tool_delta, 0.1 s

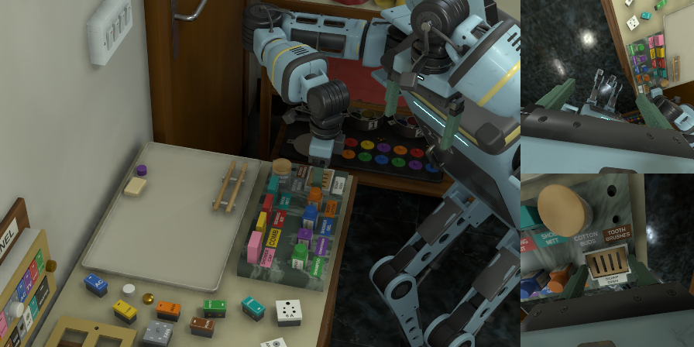R 170 1195 1418, 0 100 0, 23 0 97, 71. L 291 821 1111, -1 100 0, -68 -1 73, 110. Base. Camera 1255, 2 64 76, 100 -3 0

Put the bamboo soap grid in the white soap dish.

R501500492500500500509 L500500500
